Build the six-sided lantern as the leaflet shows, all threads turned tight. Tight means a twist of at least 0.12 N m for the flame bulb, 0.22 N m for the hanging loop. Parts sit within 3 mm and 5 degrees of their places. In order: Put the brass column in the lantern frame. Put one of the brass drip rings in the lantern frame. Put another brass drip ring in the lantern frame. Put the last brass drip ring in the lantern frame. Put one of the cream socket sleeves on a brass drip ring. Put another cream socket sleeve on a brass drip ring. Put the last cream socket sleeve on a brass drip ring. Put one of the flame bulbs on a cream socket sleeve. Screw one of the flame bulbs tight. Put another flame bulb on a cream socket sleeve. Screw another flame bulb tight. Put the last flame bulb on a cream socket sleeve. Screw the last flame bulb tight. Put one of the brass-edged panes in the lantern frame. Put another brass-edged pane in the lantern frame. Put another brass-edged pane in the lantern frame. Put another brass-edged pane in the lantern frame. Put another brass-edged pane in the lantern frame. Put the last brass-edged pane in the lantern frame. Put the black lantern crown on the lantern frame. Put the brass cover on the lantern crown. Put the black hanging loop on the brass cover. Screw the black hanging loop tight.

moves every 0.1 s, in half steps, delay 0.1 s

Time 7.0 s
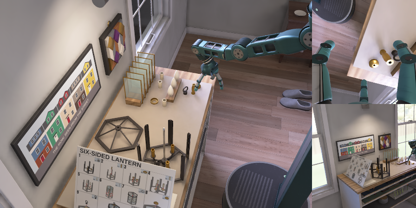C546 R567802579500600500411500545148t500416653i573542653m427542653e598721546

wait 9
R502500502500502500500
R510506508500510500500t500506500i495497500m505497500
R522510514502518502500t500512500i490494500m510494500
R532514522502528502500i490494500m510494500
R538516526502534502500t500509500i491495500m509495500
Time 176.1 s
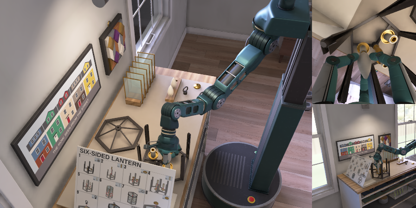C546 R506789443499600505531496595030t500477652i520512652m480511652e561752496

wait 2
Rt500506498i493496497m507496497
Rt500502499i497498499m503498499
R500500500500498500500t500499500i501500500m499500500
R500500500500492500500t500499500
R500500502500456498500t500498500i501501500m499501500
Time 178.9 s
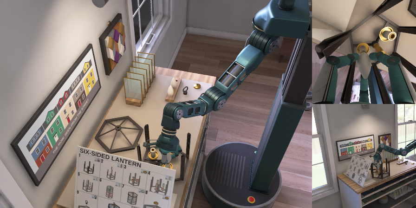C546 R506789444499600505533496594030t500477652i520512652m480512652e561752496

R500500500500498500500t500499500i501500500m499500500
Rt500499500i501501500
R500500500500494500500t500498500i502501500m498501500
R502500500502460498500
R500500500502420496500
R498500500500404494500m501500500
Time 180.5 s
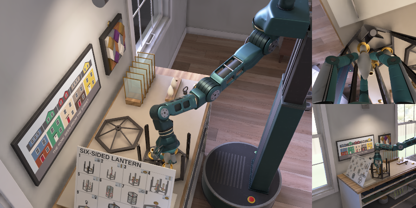C546 R506789443499600505456495590032t500476652i521512653m478512653e552736495

R500500502500532502500t500504498i493496497m506496497
R500502500500568504500t500507497i488493495m510494495
R500502500498592504500t500509496i488493495m511494495
R502500500498602506500
R502500500498580504500i490494495
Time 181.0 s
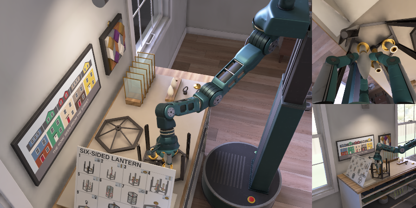C546 R506789444499600505507495600030t500477652i519511652m480512652e560750496

R500500500498536502500
hold
hold
Rt500506498i493495497m507496497
Rt500502499i498499499m502499499
R500500500502498500500t500499500i501500500m499500500
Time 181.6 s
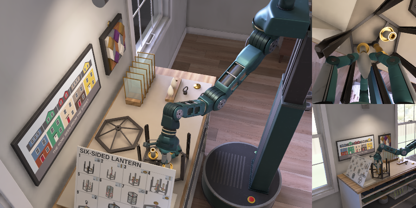C546 R506789444499600505532496594030t500476652i520512652m480512652e561752497

R500500500502492500500t500498500i501501500m499501500
R500500500500456498500i501501500m499501500
R500500500500418496500t500499500
R500500500500402494500
R500500500500404494500
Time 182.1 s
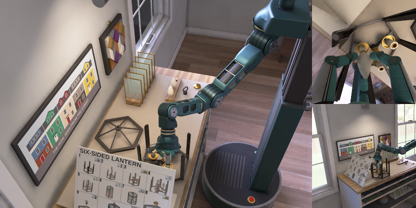C546 R506789444499600505483494598034t500474652i522513653m478513652e556745496

R500498500500434496500
hold
R500500500500496500500
R500500500
Rt500501500m501499500
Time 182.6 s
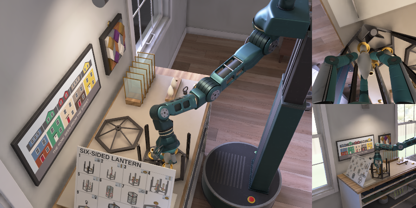C546 R506789443499600505455495589035t500474652i522513653m478513652e552736495

Rt500505500m504498500
R500500500500502500500
R500500500500504500500t500505500m499500500
R500500502500506500500t500502499i496498498m504498498
R498502502500534502500t500505497i491495496m508495496
R498502502500572504500m509495496
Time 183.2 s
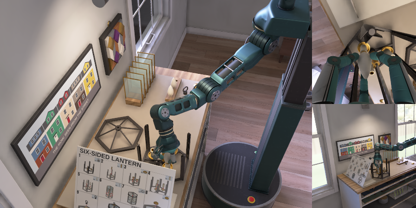C546 R506789443499600505465495594031t500477653i521512652m479512652e554740495

R500500500500596506500t500506497
R500500500498602506500t500507497i492495497m509495496
R500500500498574504500t500508497i491495496m510494496
R500500500498532502500i490494496
R500500500500506502500t500506498i492496497m508496497
